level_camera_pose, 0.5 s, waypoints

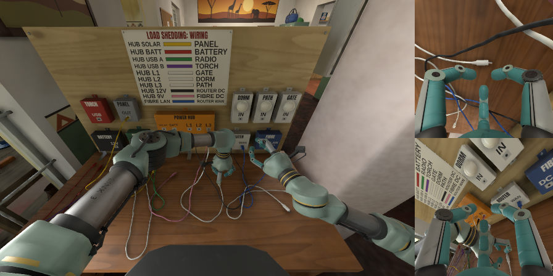R 202 351 429, -31 0 95, 16 99 6, 32, tips 0 -24 147, 21 12 147, -21 12 147. L 66 560 438, 0 100 0, -70 0 71, 30, tips 0 23 132, 20 -11 133, -19 -11 133. Base. Head 0 36. Camera 608, 0 59 81, 100 0 0
R550588357469500595516599506032t500500500i500500500m500500500 L516640359500600500430500571030t500500500i500500500m500500500 B500500500 E500500

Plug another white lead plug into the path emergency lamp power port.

R550588357469500595516599506031 L513653359500600500429500570030t500500501m499500500
